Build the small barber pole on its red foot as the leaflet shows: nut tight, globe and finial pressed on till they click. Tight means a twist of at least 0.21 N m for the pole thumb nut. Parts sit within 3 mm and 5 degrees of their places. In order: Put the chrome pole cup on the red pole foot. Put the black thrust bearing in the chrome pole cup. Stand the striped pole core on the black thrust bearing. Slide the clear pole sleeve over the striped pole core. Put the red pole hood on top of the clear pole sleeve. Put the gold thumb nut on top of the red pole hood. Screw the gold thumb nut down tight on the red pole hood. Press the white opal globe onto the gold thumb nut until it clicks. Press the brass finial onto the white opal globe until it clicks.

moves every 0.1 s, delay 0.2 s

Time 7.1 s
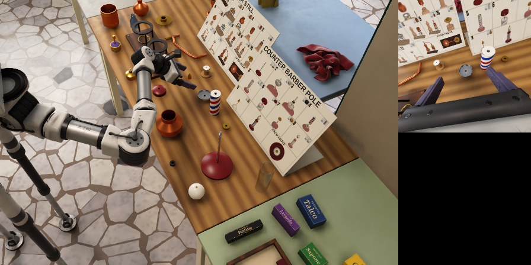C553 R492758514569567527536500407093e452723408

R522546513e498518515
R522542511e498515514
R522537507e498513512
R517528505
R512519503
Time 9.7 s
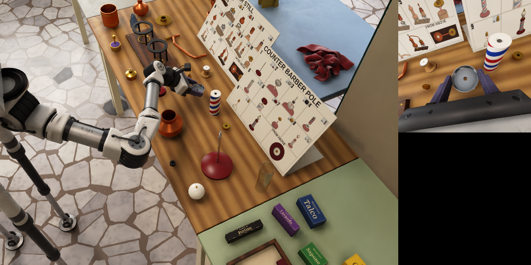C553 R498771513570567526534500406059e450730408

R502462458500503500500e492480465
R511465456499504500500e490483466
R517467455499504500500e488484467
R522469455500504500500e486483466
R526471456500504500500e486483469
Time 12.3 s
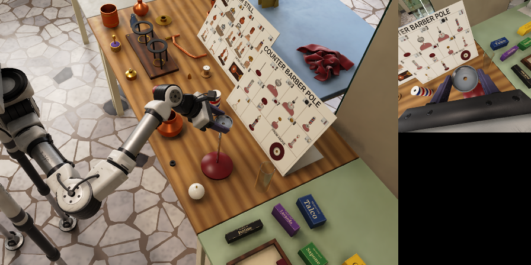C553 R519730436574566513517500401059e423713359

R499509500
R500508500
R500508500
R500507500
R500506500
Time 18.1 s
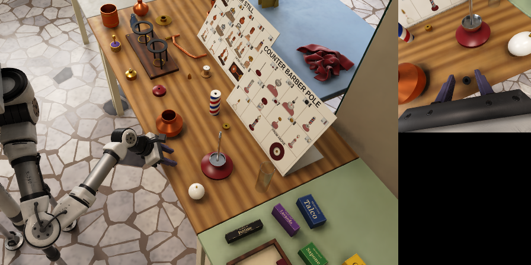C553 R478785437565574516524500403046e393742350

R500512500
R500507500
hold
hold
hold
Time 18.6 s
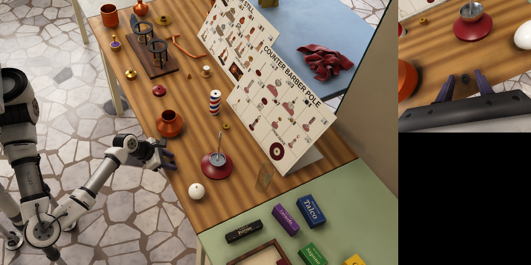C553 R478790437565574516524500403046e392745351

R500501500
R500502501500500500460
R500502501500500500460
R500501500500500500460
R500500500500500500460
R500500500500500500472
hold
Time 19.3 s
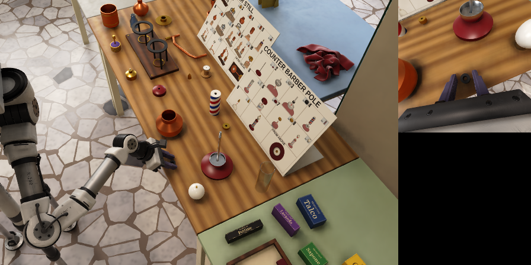C553 R478791437565574516524500403022e392746351

R500499500
R501493500
R502486500e507491499
R505478501500501500500e511487497
R510472501
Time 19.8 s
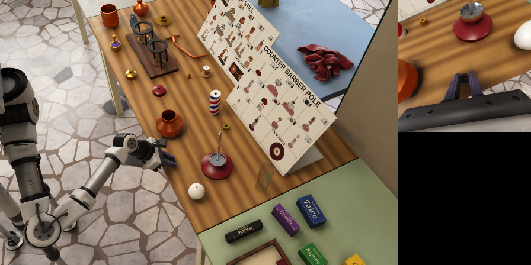C553 R478789437565574516524500403021e392745351

R516463501500501500500
R520455500500501500500
R522449499500502500500
R523448498
R525448498500502500500
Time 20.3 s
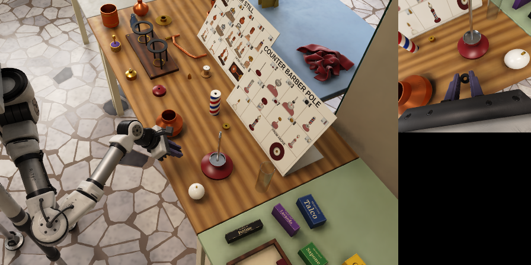C553 R486768437565575515522500402021e403734351

R526449498500502500500
R528450498500502499500e523467506
R530452497500502499500
R531457497
R531465497500501500500
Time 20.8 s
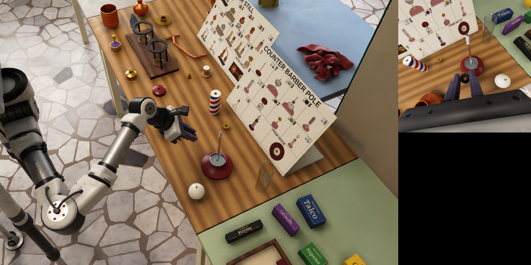C553 R500743436566574513519500402021e415718354

R527476498
R520486498500501499500
R511494499
hold
R501500500500500500500
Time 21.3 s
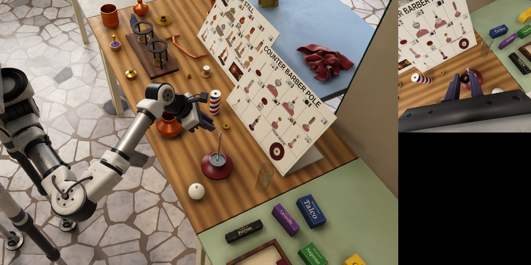C553 R511731435566574512517500402021e422711358

hold
R501501500
R507502499
R514503498
R516506498
R513509498
R508509499
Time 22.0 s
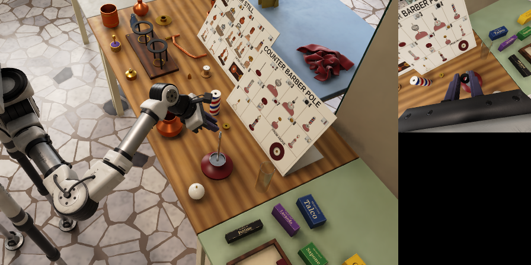C553 R515732435566574512517500402021e423712359

R505508500
R503507501
R502507501
R500508500
R500507500
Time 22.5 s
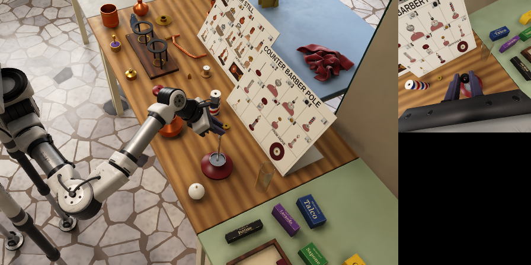C553 R519736435566574512517500402021e424714360

R500504500
R500501500
hold
hold
R500508500
R500517500
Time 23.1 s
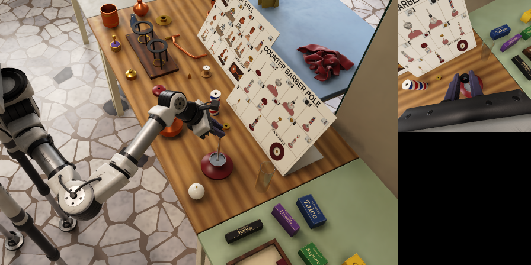C553 R519739435566574512517500402021e424715360

R499527500
R499533500
R499537500
R499540500
R499540499
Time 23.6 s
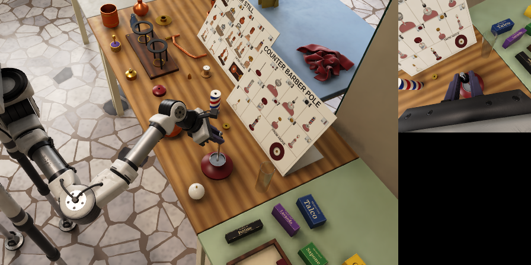C553 R519750435566574512517500402021e423721360

R499539499
R499539500
R499538500
R499532499
R499525499
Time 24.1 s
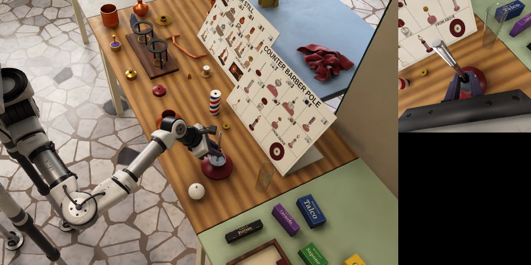C553 R519772435566574512517500401021e419734361

R499517500
R499512499
hold
R499503499
hold
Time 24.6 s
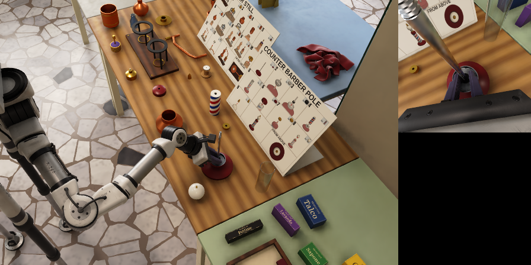C553 R519780435566574512517500402021e418739362

hold
R499501500500500501514
R499500499500500501506
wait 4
R500500500
hold
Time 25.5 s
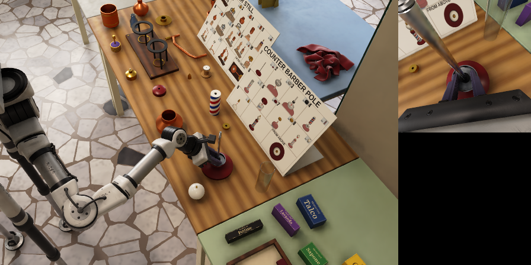C553 R519780434566574512517500402027e418739362

hold
R498493500e501493498
R495487500
R488484500
R482485502
R478482510500499500500
R477480520500498499537
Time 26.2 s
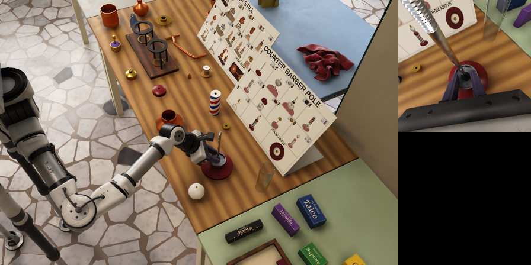C553 R515776434566574512517500402027e416736360

R480479534500497499500
R486479546500496499500
R492480553500495499500
R496481556500494498500e534491527
R500483557500494498500e535490531
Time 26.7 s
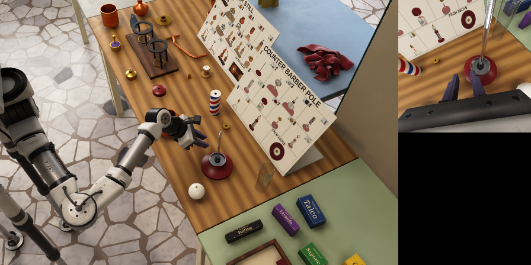C553 R506766447566573514521500402032e420734362

R503484558501495498500e535491536
R505487558501495498500
R507491557500495498500
R509495554500495498500
R510500548501496498500
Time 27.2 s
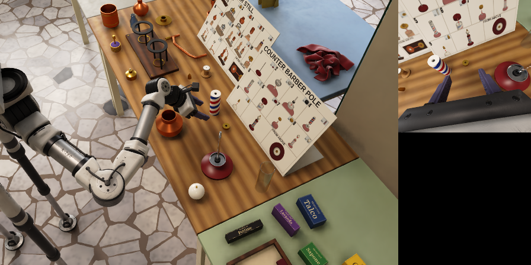C553 R506758476567571521530500405064e438729379

R510504536501497499500
R508505524501498499500
R505504511
hold
hold
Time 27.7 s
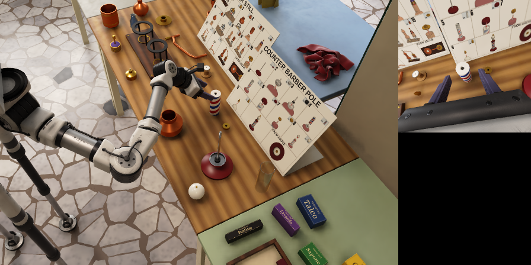C553 R511758498567570526536500407064e447729397

R500500500
R501501500
R505507502
R509514503
R512520504
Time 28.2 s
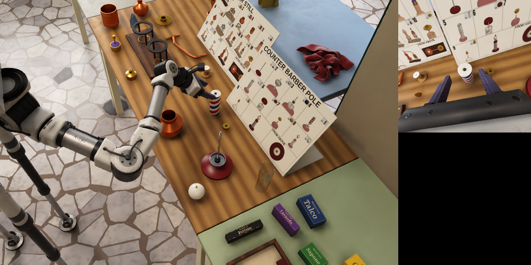C553 R512759499567569526536500407064e447730398

R514522505
R513522505
R512520504500499500500
R510516503
R507512503
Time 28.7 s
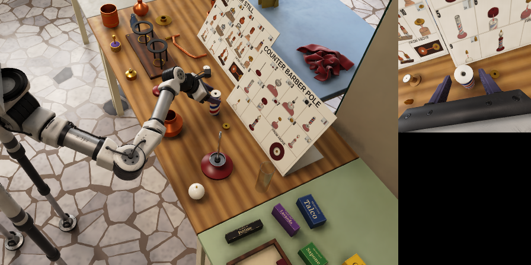C553 R518770501567570526537500407064e447734401

R503507502
hold
hold
hold
R501500500500501500500
R501500500500501500460
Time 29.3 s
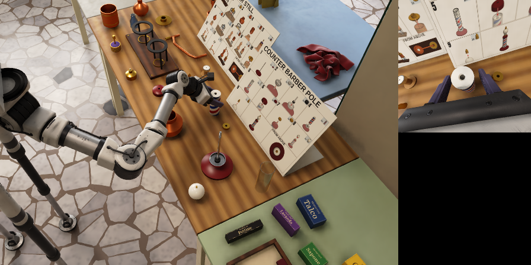C553 R520773502567570527537500407064e447735403

R501500500500500500460
R500500500500500500460
R500500500500500500460
R500500500500500500460
R500500500500500500490
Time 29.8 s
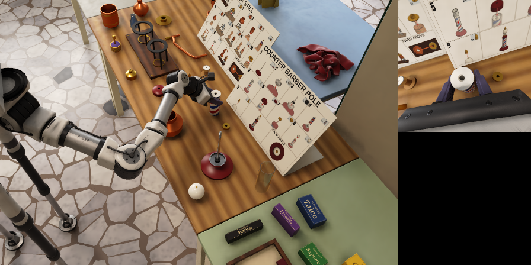C553 R520773502567570526536500407039e447736403

R500499500500500500490
R500493500500500500490
R499486500e503490499
R497480497
R495475492500501500500
R495467485500502500500
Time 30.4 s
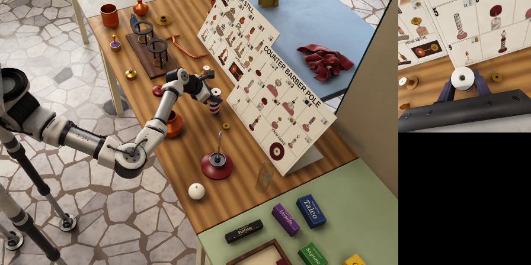C553 R520769502567570526536500407039e448732402

R495460479500503500500
R495456474500504500500
R496455471500505500500
R497456469500505500500
R497456468500505500500
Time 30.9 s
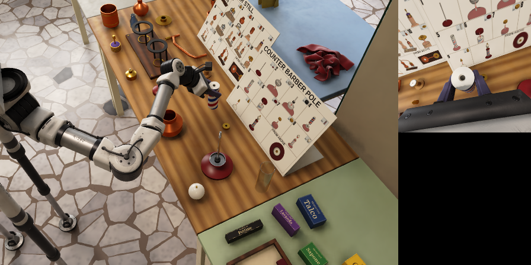C553 R517749491569569522531500405039e447724394

R498457467500505500500
R499458466500505500500
R499459464500505500500
R499461464500505500500
R500466464500504500500
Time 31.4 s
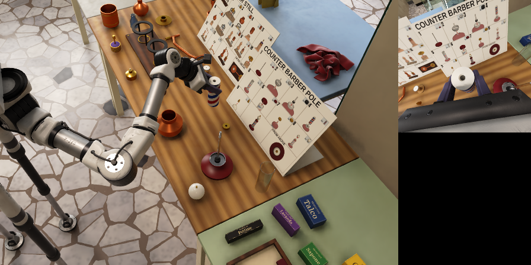C553 R516727473570569517523500403039e444714384

R501473466500503501500
R501482472500503501500
R501489481500502500500
R501495490
hold
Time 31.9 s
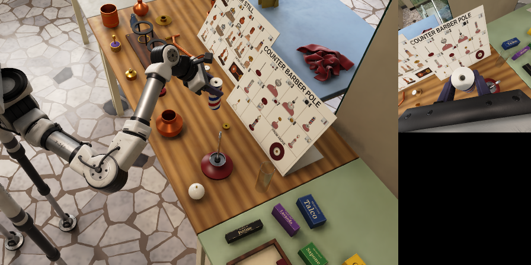C553 R516715458571570513517500402039e439708376

hold
hold
R502500491
R503500481
R505501469
R505502464
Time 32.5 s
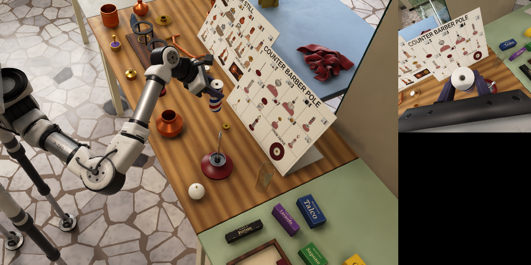C553 R517714455571569512517500402039e438708375

R505502464
R505502470
R504505478
R503508484
R502508491
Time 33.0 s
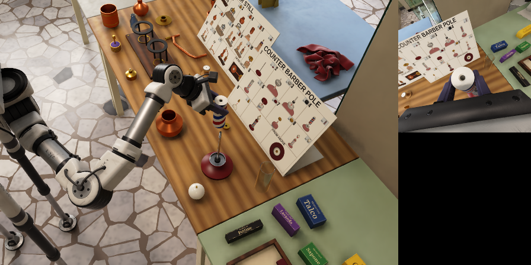C553 R519715439571569513517500402039e430712366

R502508495
R501507498
R501508498
R501507499
R500507500
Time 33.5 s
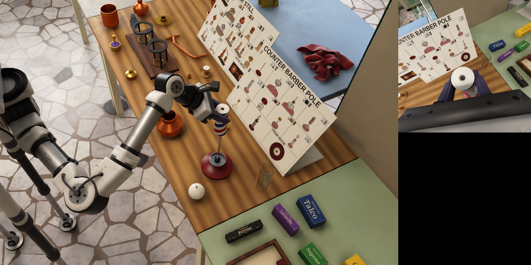C553 R521719435571569513517500402039e427715363

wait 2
R500500500
hold
R500501500
R500507500
R500516500
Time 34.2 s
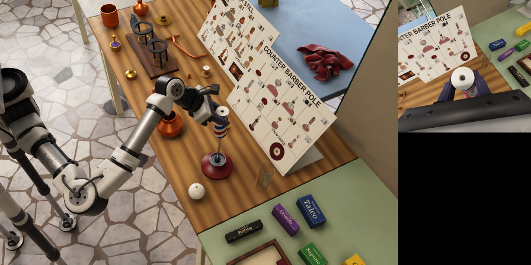C553 R521721435571569513517500402039e427716363

R500525500
R500531500
R499535500
R499537500
R500538500
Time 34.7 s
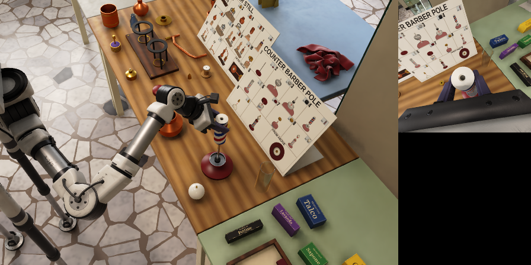C553 R521734435571569513517500402039e425724362

R500538500
R499537500
R499535500e492516500
R499529500
R499522499
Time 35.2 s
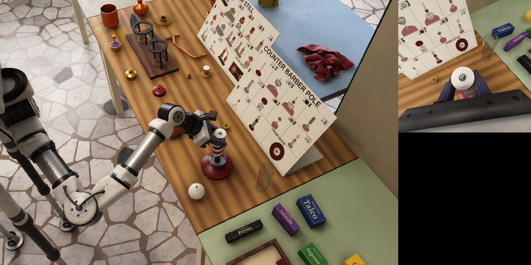C553 R521753435571569513517500402039e420735363

R499516499
R499511500
R499506500
hold
hold
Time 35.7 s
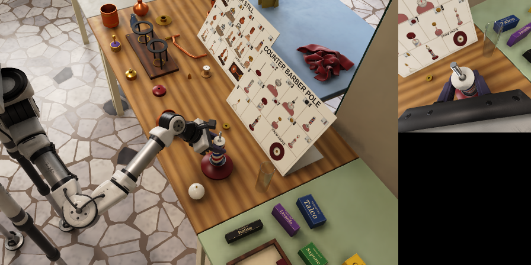C553 R521760435571569513517500402039e419738363

R499501500500500500515
R499500500
hold
hold
hold
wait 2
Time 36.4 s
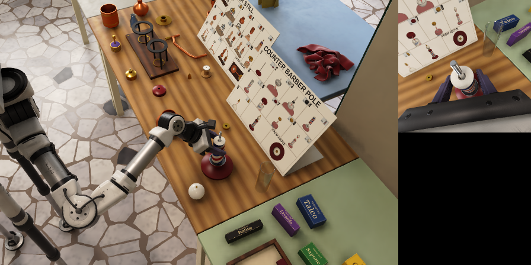C553 R520760435571569513517500402054e419738363

hold
R494495498
R487491497
R481486496
R481482497
R486475497500501500500
R494469497500503500522
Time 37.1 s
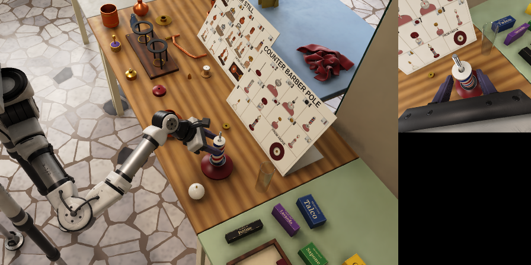C553 R515756434571569513517500402054e416738361

R509465497500504500500
R524464496500504499500
R536472493500504499500
R542482488500504499500
R546497482500505499500
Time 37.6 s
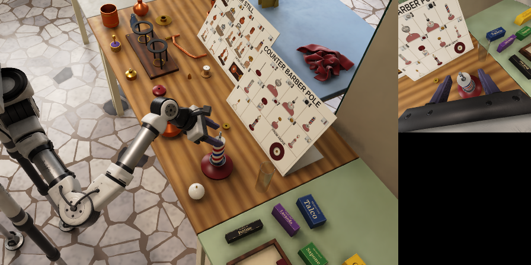C553 R518740432572568509512500401068e420729360

R546509476500506498500
R542520472500506498500
R537526471499505498500
R532529473499504498500
R527529478500503498500
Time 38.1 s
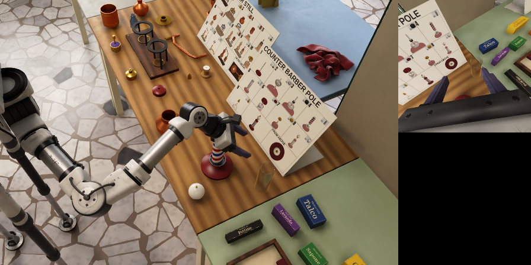C553 R542743420574567502502500400076e429727367

R519524485500503499500
R512518490
R506510496
R502504498
hold
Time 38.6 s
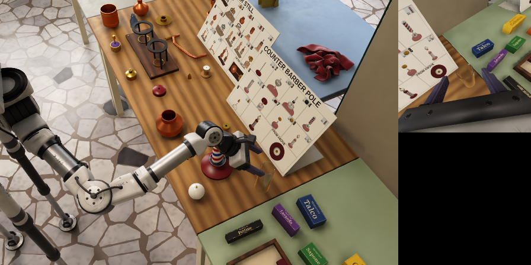C553 R551754413575566499498500400076e430731370

hold
R504508501500500499500
R509516501
R512523502
R513525501
R513525501
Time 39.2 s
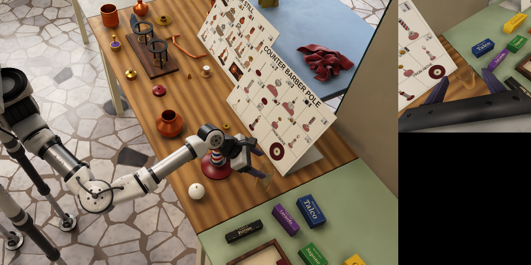C553 R554758413575566499498500400076e431733373

R513522500
R511517499
R508512500
R504506500
R501502500
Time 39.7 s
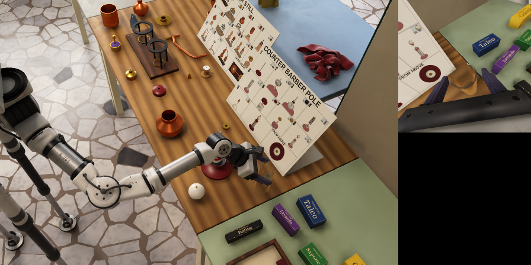C553 R560769413575566499498500400076e434736378

hold
hold
hold
R500500500500501499460
R500500500500501499460
R500500500500500500460
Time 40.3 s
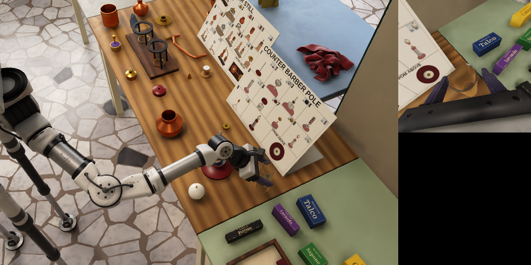C553 R561770413576566499498500400076e434737378

R500499500500500500460
R500499500500500500460
R500500501500500500490
R500499500500500500490
R500493500500500500490e501493497
R499485500
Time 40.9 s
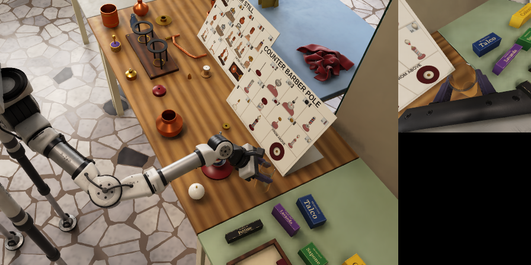C553 R561770413576565498498500400051e434737378

R495478501
R490472503
R486463506
R482455508500499500500
R479450511
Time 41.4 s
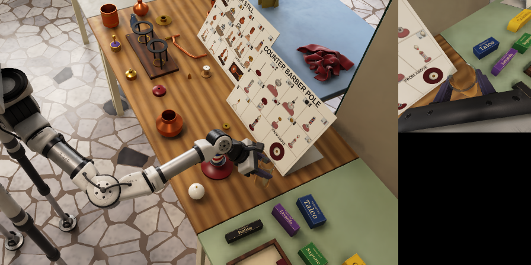C553 R558760414576565498498500400051e433731374

R478449511501499501500
R477449513501498501500
R477449513500498500500
R475450514
R474452515500499500500
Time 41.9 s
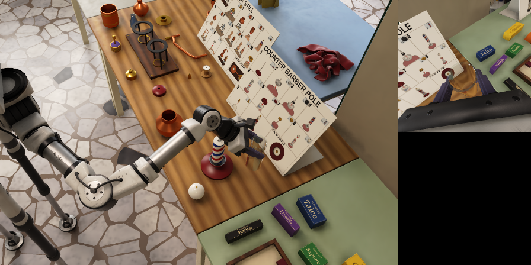C553 R547735420576565500500500400051e432721369

R471455517
R467460519500498500500
R464471521
R464484521
R471496518
